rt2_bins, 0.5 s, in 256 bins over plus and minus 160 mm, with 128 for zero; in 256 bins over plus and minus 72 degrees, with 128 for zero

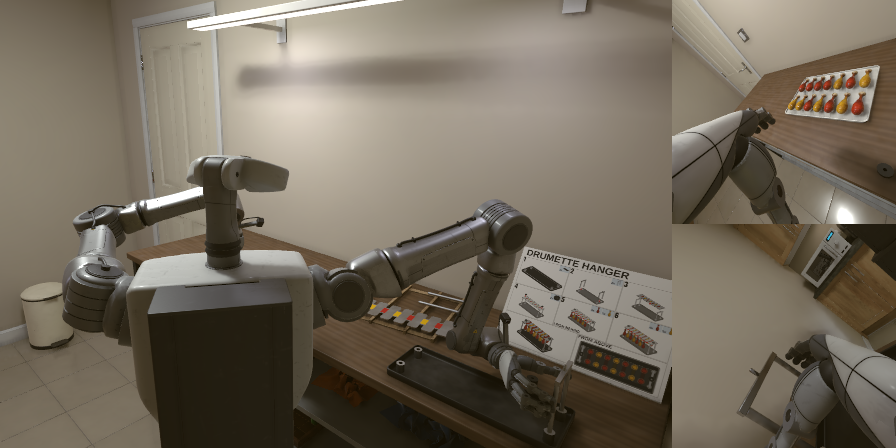R -72 -685 112, -81 -59 1, -59 81 0, 104, tips 8 -18 129, 25 120 131, 6 121 131, -12 121 127. L 572 -27 197, 0 0 -100, -100 0 0, 104, tips 6 38 116, 25 -141 114, 7 -142 113, -11 -141 110. Base. Camera -741 -25 691, 94 -23 -27, -23 -97 2

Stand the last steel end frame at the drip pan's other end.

0 157 151 134 128 121 123 0 128 128 128 128 128 128 128 128 128 128 128 128 128 128 128 128 128 128 0 128 128 127 128 128 128 128 128 128 128 127 127 128 128 128
